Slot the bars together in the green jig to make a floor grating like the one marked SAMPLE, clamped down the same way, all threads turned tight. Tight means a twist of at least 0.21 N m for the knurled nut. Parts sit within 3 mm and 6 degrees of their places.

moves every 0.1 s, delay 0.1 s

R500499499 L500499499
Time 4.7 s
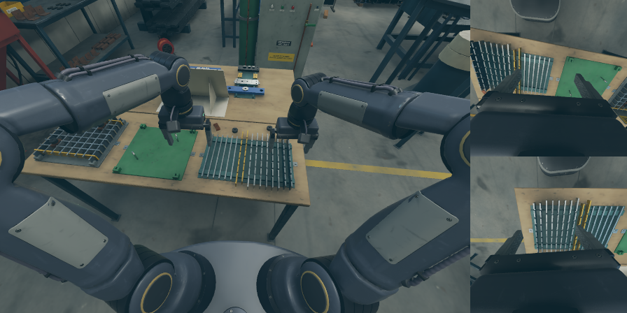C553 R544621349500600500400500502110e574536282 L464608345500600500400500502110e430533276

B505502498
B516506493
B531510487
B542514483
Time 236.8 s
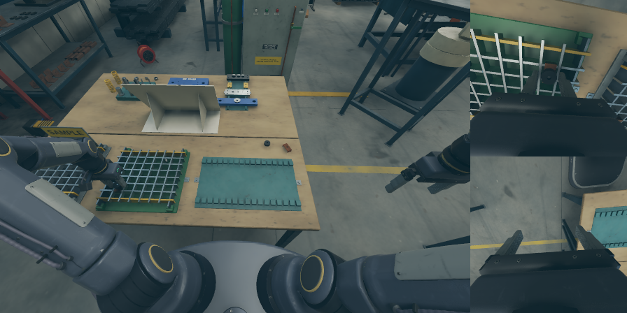C553 R624618311500600500400500502110e580533252 L380666338500600501403500477041e402551288

L501499499500447499500
L500499499500447499500
L500499499500447500500
L500499499500447500500
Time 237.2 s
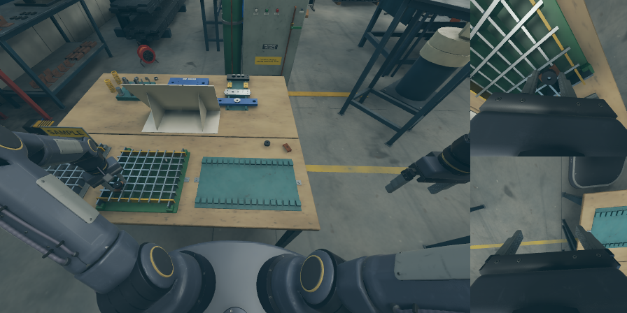C553 R624618311500600500400500502110e580533252 L380666338500600500447500415041e406550291

L500499499500447500500
L500499499500448500500
L500500499500448500500
L500500499500448500500
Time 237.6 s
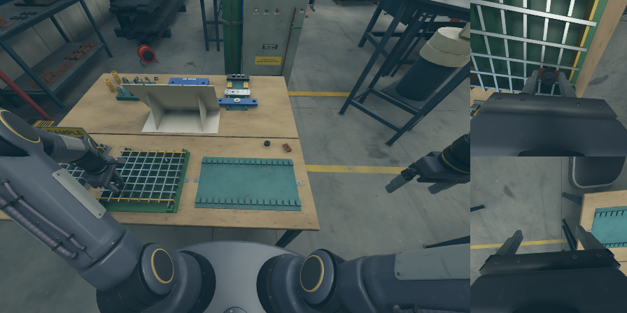C553 R624618311500600500400500502110e580533252 L380666338500600500514500401041e410549294

L500499499500447500500
L500499499500447500500
L500499499500452500500
L500500500500470500500e504501504
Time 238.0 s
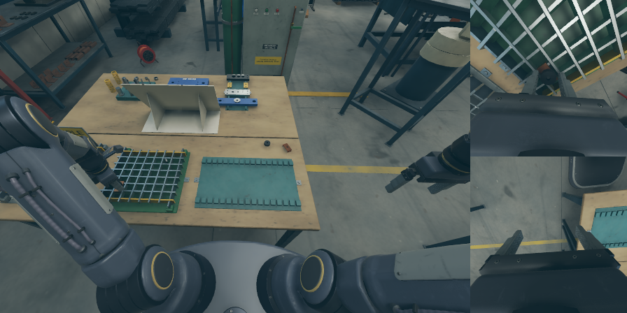C553 R624618311500600500400500502110e580533252 L380666338500600500585500447041e416549300

L500500499500489500500
hold
L500499499500500500460
hold
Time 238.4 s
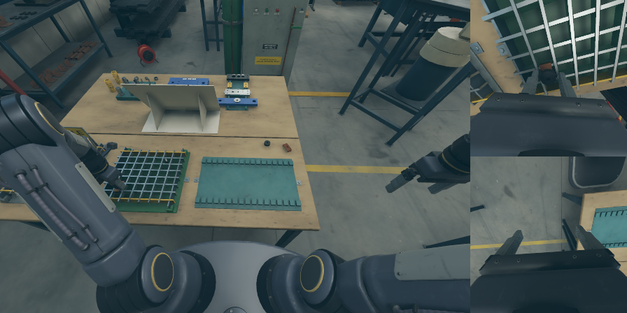C553 R624617311500600500400500502110e580533252 L380666338500600500593500464041e416549299

hold
hold
hold
hold
L501499499500504500500
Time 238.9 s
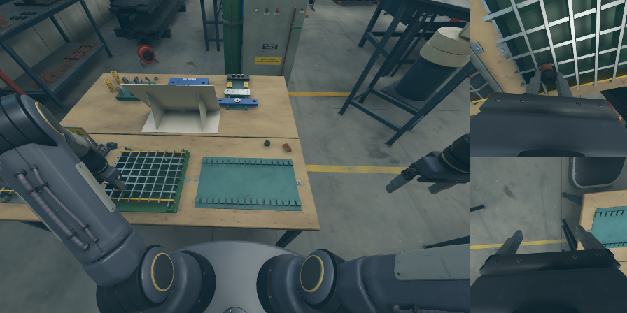C553 R624617311500600500400500502110e580533252 L380666338500600500593500464031e416549299

L501499499500522500500
L501499499500541500500
L501499499500551500500
L501499499500553500500
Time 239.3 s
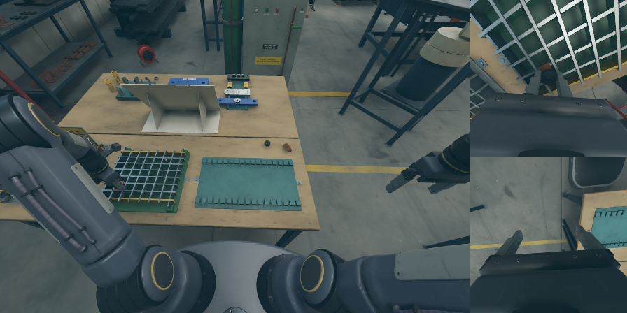C553 R624617311500600500400500502110e580533252 L380666338500600500571500430031e413549297

L500499499500552500500
L500499499500552500500
L500499499500551500500
L500499500500552500500
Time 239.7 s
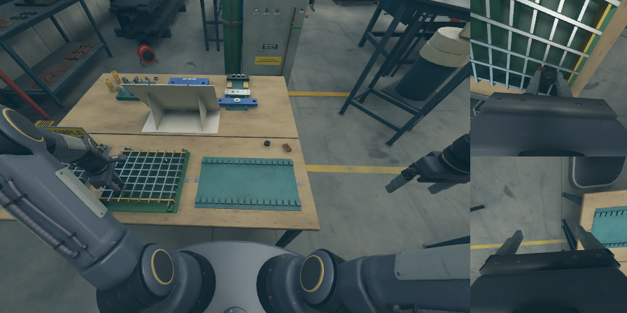C553 R624617311500600500400500502110e580533252 L380666338499600500511500401031e409549294

L500499500500552500500
L500499500500552500500
L500499500500552500500
L501499500500552500500
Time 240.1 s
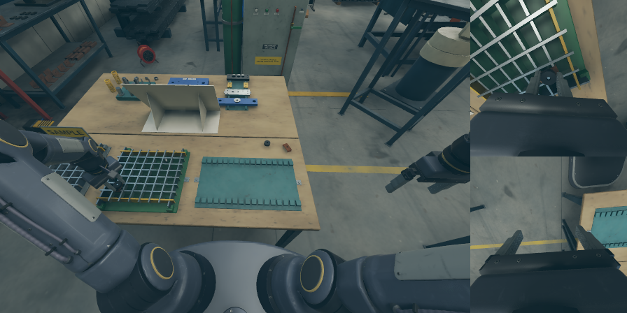C553 R624617311500600500400500502110e580533252 L380666338500600500432500427031e404550290

L501499500500553500500
L501499500500552500500
L501499500500551500500
L501499500500552500500e488505492
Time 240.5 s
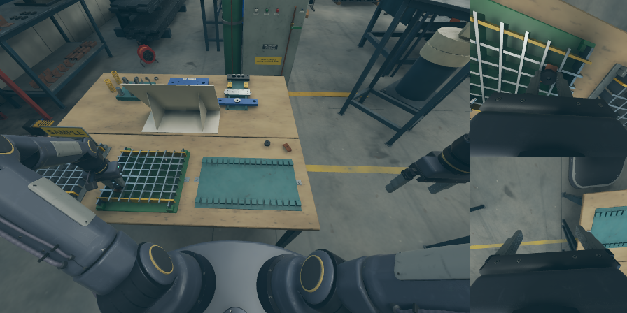C553 R624617311500600500400500502110e580533252 L380666337500600500400500497031e401551286

L501499500500551500500
L501499500500553500500
L501499500501553500500
L502499500501552500500
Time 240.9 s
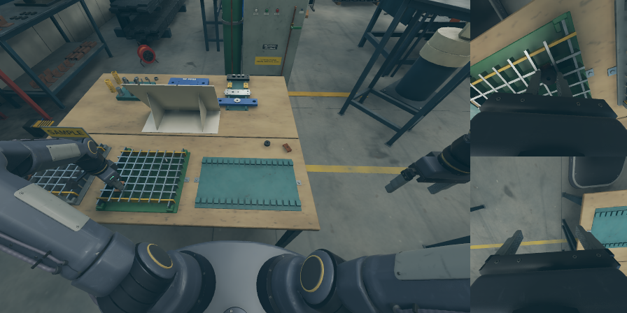C553 R624618311500600500400500502110e580533252 L380666338500600500426500567031e396554283

L501500499500553500500
L500500499500553500500
L500500499500553500500
L500500499500549500500
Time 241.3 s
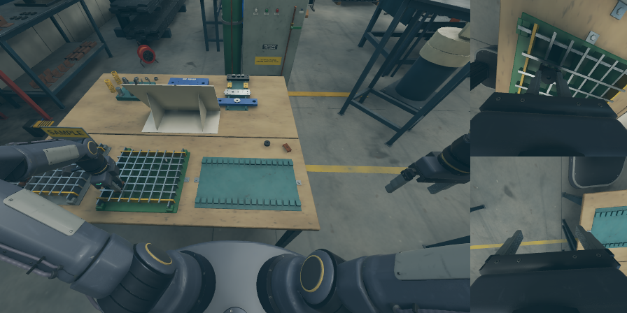C553 R624618311500600500400500502110e580533252 L380666338500600500493500600029e393556280

L500500500500532500500
hold
hold
hold
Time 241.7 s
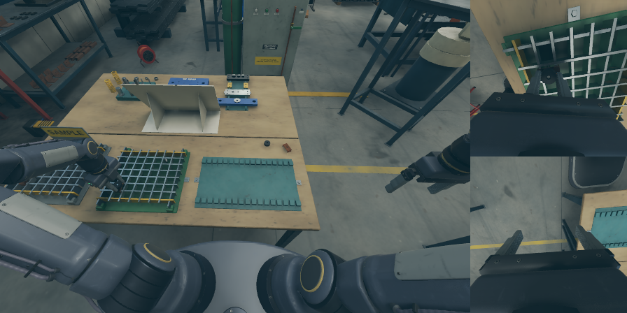C553 R624618311500600500400500502110e580533252 L380666338500600499529500596030e392557280

L500500500501502500511
hold
hold
hold
L500499499
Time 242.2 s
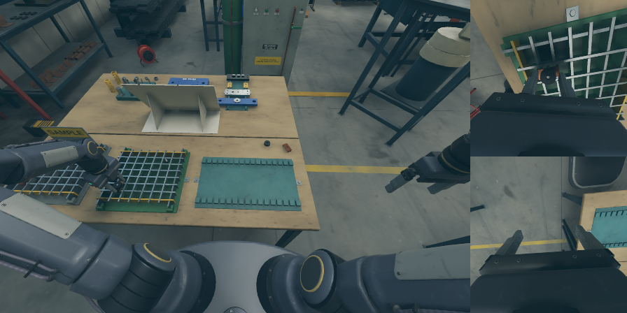C553 R624618311500600500400500502110e580533252 L380667338500600500530500595041e392557280

hold
L500493499
L500484499
L500475497
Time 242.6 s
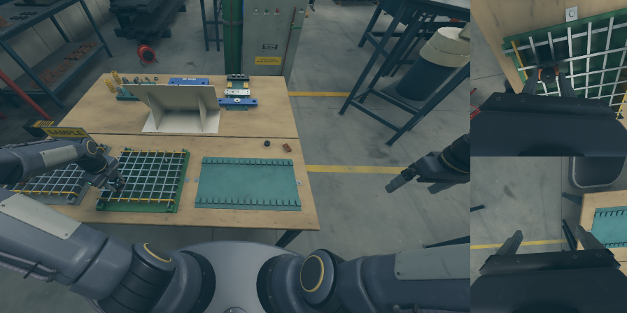C553 R624618311500600500400500502110e580533252 L380665338500600500531500595041e392556279

L500468495
L500466491
L500467485
L500474482
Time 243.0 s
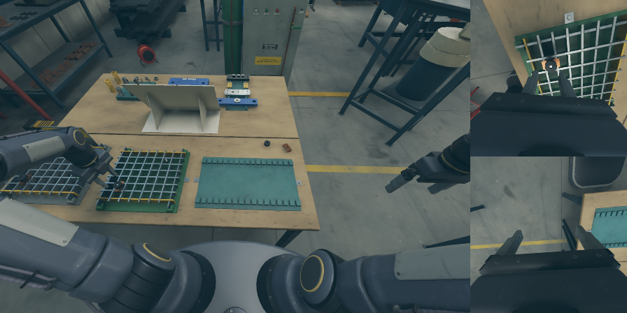C553 R624618311500600500400500502110e580533252 L380651335500600500531499595041e397549274

L500480481
L500487486
L500494492
hold
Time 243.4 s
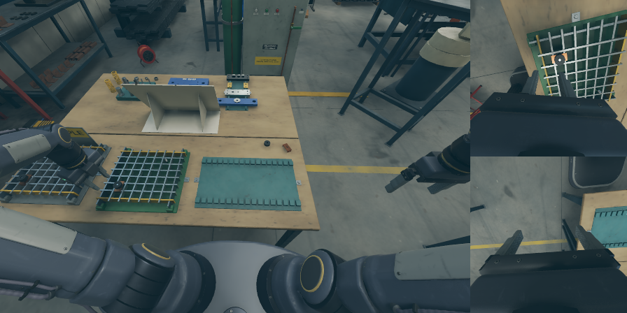C553 R624618311500600500400500502110e580533252 L380644329500600501531499595041e403543267

hold
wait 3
L499500500
hold
hold
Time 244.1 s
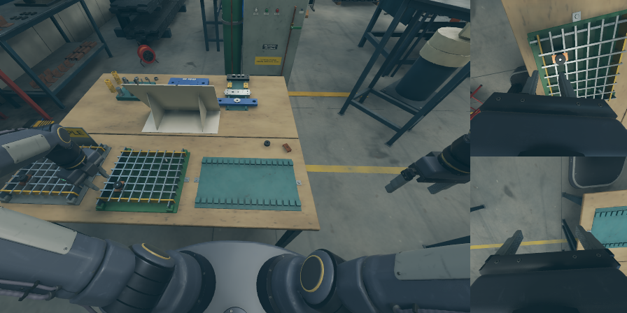C553 R624618311500600500400500502110e580533252 L380644329500600500531500595041e403543267

hold
B500504500
B500515500
B500531500
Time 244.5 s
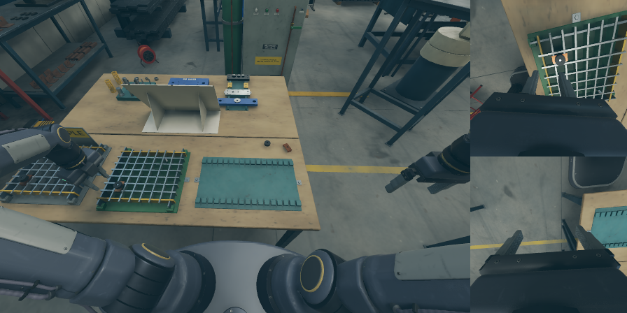C553 R623618311500600500400500502110e579533252 L379644329500600500531500595041e403543267

B500544500
B501553500
B501554500
B500548500
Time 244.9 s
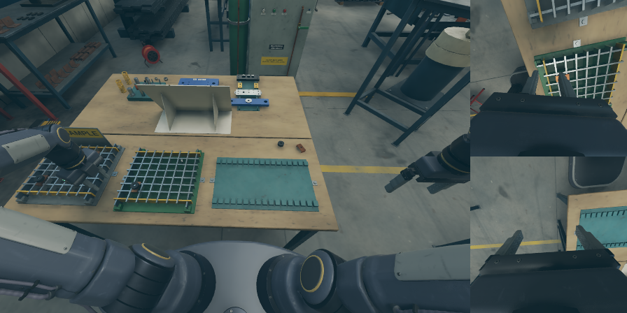C553 R624617311500600500400500502110e580533252 L380645329501600500531500595041e404543267

B500538500
B500523500
hold
L504497499
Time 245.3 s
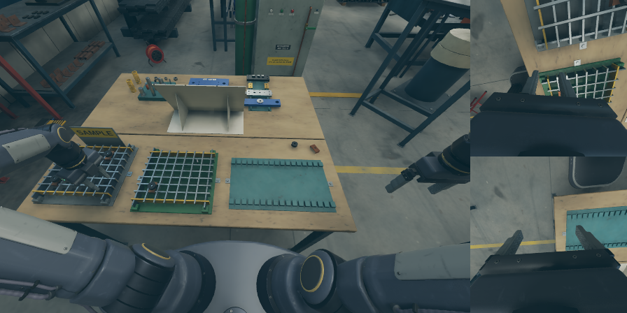C553 R624617311500600500400500502110e582533252 L381645329501600500531500595041e405543267

hold
hold
hold
hold
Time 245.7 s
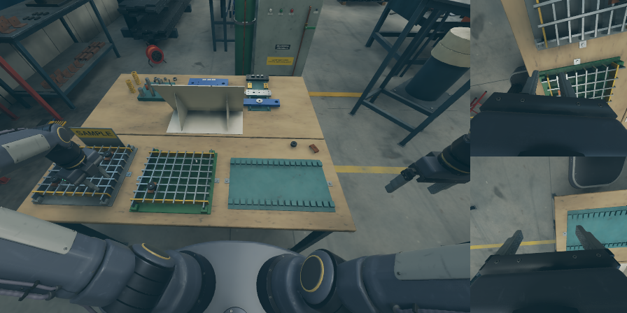C553 R624618311500600500400500502110e580533252 L380644329500600500531500595041e403543267

hold
R497505510500495500460 L501488498500499500500
R494509521500490500460 L502478496500497500500
R493512527500485500460 L503478496500492500500
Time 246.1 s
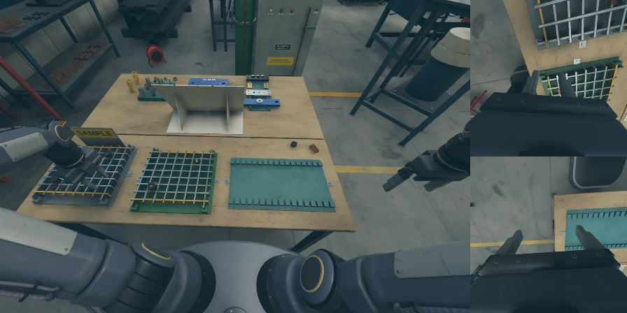C553 R622620316500600500400500494105e581533256 L380639328500600500529500596041e406541265

R493512527500482500460 L504483495500486500500
R492512528501481500500 L504485494500482500500
R493511527501482500500 L504486493500482500500
R492512528500481500500 L504486492500482500500
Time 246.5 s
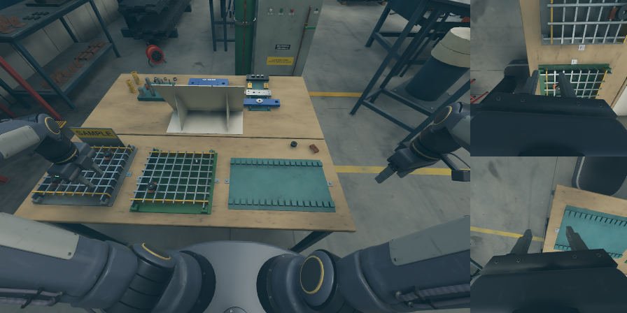C553 R619625328500600500405500468065e584535266 L382633326500600500505500600041e411538263

R492512527500481500500 L505487492500483500500
R492512527500481500500 L506487491500483500500
R493511527501481500500 L506487491500482500500
R493511527501482500500 L506488491500482500500
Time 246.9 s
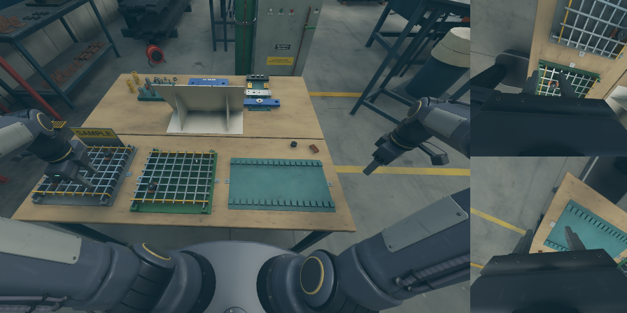C553 R616630339500600499416499445065e586538274 L384628323500600501482499598041e415536260

R492512528501482500500 L506489490500482500500
R492512528500481500500 L507489490500483500500
R493512527500481500500 L507489490499483500500
R493512527501481500500 L507490489500482499500
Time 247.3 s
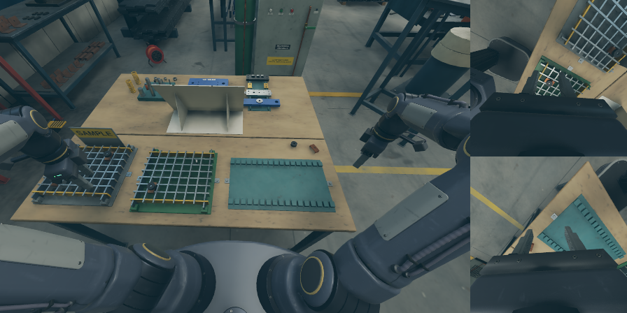C553 R612636353500600499438499422065e588544286 L387623319499600500454500589041e422533256

R492512528501482500500 L507490489500482499500
R492511527500482500500 L507490488500483500500
R492512528500481500500 L508490489500485500500
R493512527501481500500 L505494493500491500500
